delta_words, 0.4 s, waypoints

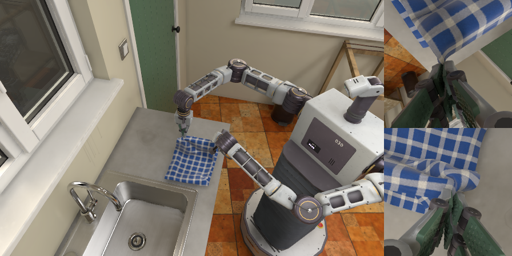R -32 1040 891, 1 100 0, -96 1 28, 3. L 145 1026 845, -4 70 71, -91 -31 26, 2. Camera 2090, 1 75 66, 100 -1 0

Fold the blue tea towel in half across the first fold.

R left 3 up 36 near 31 tipnear 3 ccw 3 tipleft 1 open 2 L left 11 up 41 near 45 tipaway 3 cw 2 tipright 1 close 2
